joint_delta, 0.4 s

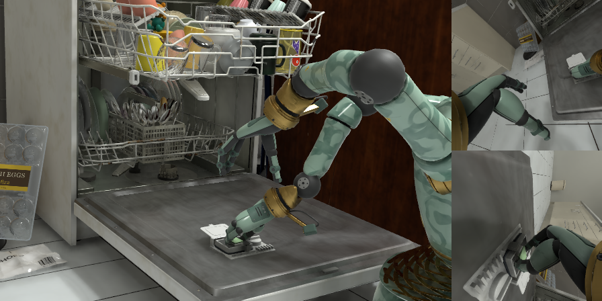R joints 106 -18 20 82 24 33 -84, 506 3 28, 56 -34 -76, 52 85 0, 11, tips 13 22 104, 13 53 105, 5 38 53. L joints 152 47 43 120 -89 -57 66, 407 178 234, 0 0 -100, -100 0 0, 81, tips 13 10 103, 18 -89 104, 3 -90 105. Torso joints 23. Camera -24 1237 550, 40 -88 -24, -90 -43 6

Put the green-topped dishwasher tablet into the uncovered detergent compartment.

R476516518488499512468489t500512497i502489497m500500500
